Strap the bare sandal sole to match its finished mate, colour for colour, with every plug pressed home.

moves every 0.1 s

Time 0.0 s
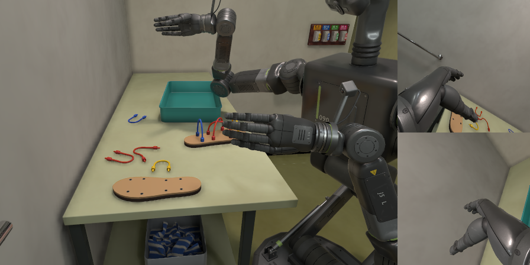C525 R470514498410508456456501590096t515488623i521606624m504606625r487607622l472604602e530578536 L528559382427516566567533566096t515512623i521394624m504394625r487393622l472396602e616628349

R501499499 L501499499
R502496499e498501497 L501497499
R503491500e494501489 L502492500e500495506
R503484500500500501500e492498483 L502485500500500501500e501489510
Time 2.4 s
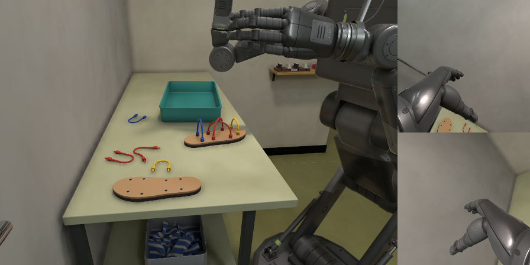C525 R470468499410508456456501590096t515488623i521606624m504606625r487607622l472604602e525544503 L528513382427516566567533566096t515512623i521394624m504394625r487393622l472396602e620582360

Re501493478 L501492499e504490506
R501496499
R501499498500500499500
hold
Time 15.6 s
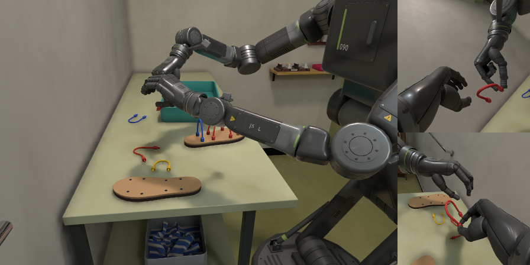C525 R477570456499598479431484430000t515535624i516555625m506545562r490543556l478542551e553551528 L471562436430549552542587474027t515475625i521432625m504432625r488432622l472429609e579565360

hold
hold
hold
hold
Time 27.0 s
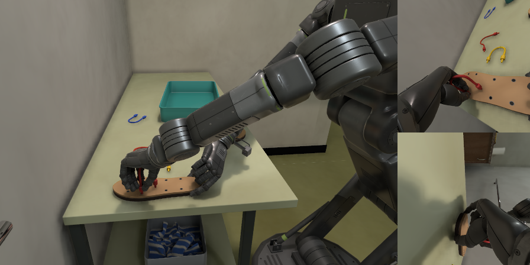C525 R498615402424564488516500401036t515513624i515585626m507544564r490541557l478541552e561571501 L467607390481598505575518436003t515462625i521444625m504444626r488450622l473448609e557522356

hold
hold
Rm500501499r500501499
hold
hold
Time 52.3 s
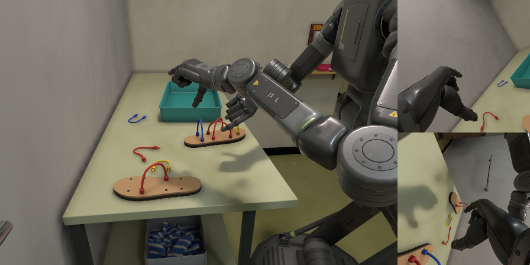C525 R525584441425564515481500402056t515498625i515595626m506543574r490540566l478539560e595576524 L492555434450571550561570462070t515510623i515394624m506456576r490460569l478461565e568556334

Lr500500498l501500498
Ri500501500 Lm500500499l501500498
Rt500498500i501503500m499501508r500500503 Lr500500498l500499497
Rt500495499i503507499m498507527r500498518l501497510 Ll500500498
Rt500492499i505508499m498533545r498518545l500505533 Ll500500499
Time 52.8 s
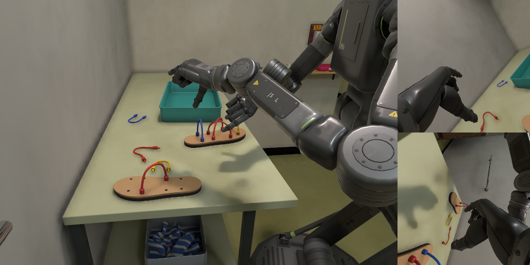C525 R525584441425564515481500402058t515497625i516597626m506543580r490539568l479539560e595576524 L492555434450571550561570462072t515512623i515394624m506456574r490460566l479461560e568556334

Rt500492499i504507499m498556540r497557551l496534547
Ri503504499m498546520r498561533l491563531
Rm501526503r500545507l492554508
Rm501513500r500518498l498528495
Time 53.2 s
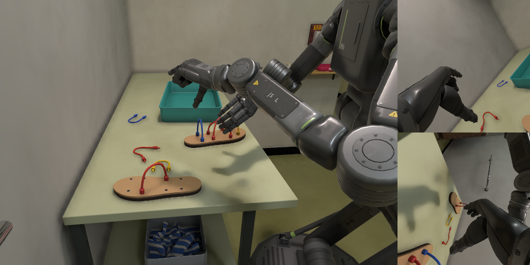C525 R525584441425564515481500402096t515488623i521604625m503598625r488599623l471593607e595576524 L492555434450571550561570462072t515512623i515394624m506456574r490460566l478461560e568556334

Rr500508498l501510495
R501498501t500508501i500496501m500493500r500496499l502491504 L500500501t500490502i499510502
R502496501498498500500t500514501i500490500r500489500l500489505 L499502501500498499500t500484502i499516502
R503492501496495499500t499515501i500490500m500490500r500488500l500489503 L496507501501496497500t500484501i500516501
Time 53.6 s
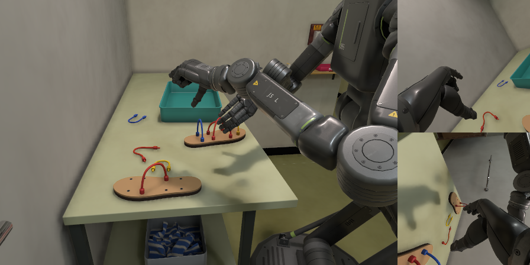C525 R525584441425564514482500402086t516496624i521598627m504597625r488599621l473592608e595576524 L491556434450571549561569462058t515503624i515404625m506456574r490460566l478461560e568556334

R505488502494492499500t499512500i500493499m500490500r500488500l500489501 L492512502502494493500t500489500i500511500
R506482502492488498500t500512500i500491500m500488500r500488500l500489500 L488518502503492491500t500489500i500511500
R508479502490486498500t500512500i500489500m500488500r500488500l500489500 L484522502504489489500t500487500i500512500
R508476502488484497500t500511500i500489500m500488500r500488500l500490500 L482525502504488487500t500488500i500511500
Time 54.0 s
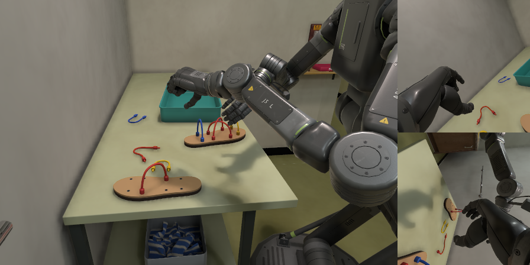C525 R527579441425566500493492401061t515510625i521587626m504585626r488585621l473579609e594570532 L488561434452574548570565470037t515490625i515418626m506456574r490460566l478461560e568561339

R509476501487483497500t500510500i500489500m500488500r500488500l500496500 L481526502505487486500t500490500i500511500
R508476502487483497500t500509500i500488500m500488500r500489500l500497500 L481527501505487486500t500492500i500506500
R509476501488483497500t500503500i500492500m500494500r500495500 L481528501505486487500t500498500i500505500
R509476501488483497500t500503500i500494500m500496500r500497500 L480527501504486487500t500497500
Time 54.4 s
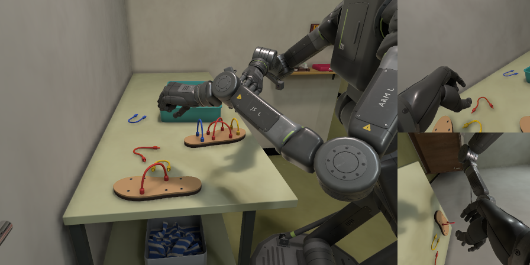C525 R530569440432567470516474405032t515523625i521571626m504569626r488570622l473571609e591560544 L480573434459579545586550489019t515477625i515430626m506456574r490460566l478461560e567568349

R509476500488483497500t500502499i500498499m500498499 L481527501504487487500t501497499i501506499
R507477501487484497500t501508498i500495499m500497499e494474518 L481526501504487487500t500498500i500501500
R507477501487484497500t501500500i500499500m500500499 L481527500505487487500t500499500i500499500
R507477500487484496500t500503500i500498500m500499500 L481527501505487486500e491504525
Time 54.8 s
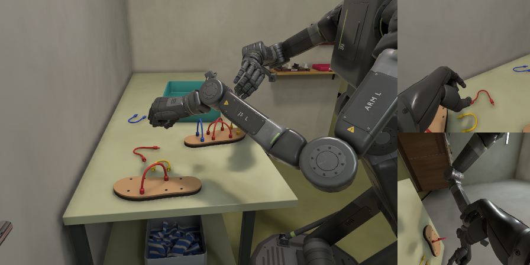C525 R533560439443562447534459416024t516528623i521567625m504567625r488569622l473571609e589550551 L472584435466583544594534507015t515475624i515433625m506456574r490460566l478461560e565572359

R508475499487483497500t500507499i500496499m500498500 L481527500505487486500e490501525
R508475498487483497500t499499500i500501500m500501500 L481526500505487487500e489499526
R509476499488483497500 L481527500504487487500
R508477499488484497500t500495501m500502501 L482525500504487487500
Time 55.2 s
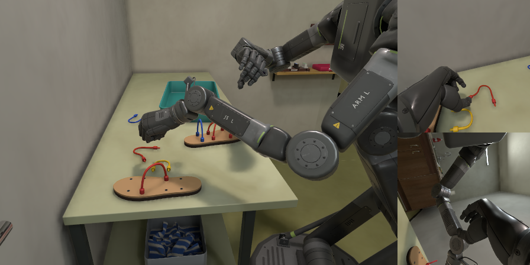C525 R537551438459554426549445433025t515528624i521567625m504567625r488569622l473571609e589554548 L465595435474586544595516525016t515475624i515432625m506456574r490460566l478461560e561572368

R507479499489485498500 L484523500504488488500
R506483499490487498500 L487518500503490491500
R505487499493491499500 L491512500502493494500
R504492499496495499500 L495507499501496496500
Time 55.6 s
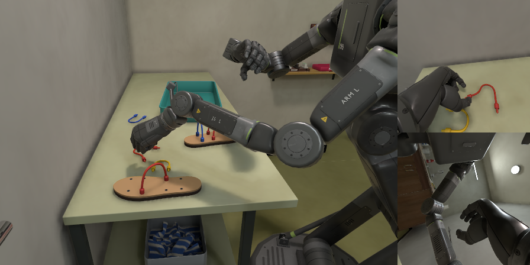C525 R539545438473545415557436448027t515526624i521568625m504568626r488569622l473571609e587559542 L460602435479587545593503537016t515475624i515432625m506456574r490460566l478461560e557570377

hold
R502498499500499500500
R501499499 L501498500
hold
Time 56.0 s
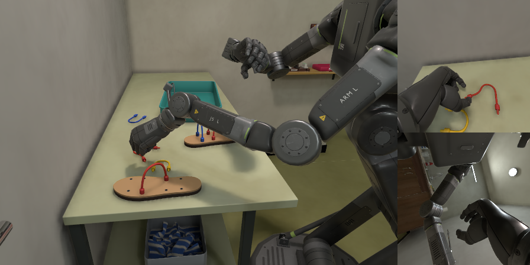C525 R540543438476543413559435452027t515526624i521568625m504568626r488569622l473571609e587559541 L459604435481587545592500539016t515475624i515432625m506456574r490460566l478461560e557570378

hold
hold
hold
L500499499
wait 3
L501501500
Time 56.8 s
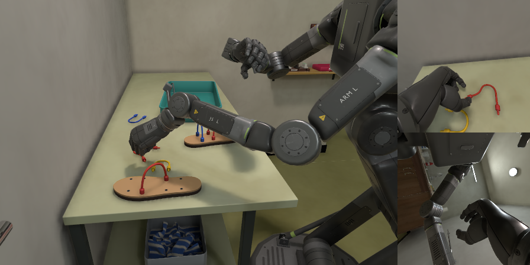C525 R540543438476543413559435452027t515526624i521568625m504568626r488569622l473571609e586559541 L459604435481587545592500539016t515475624i515432625m506456574r490460566l478461560e557570378

L501504500
L500509502
L500513503
L499516504
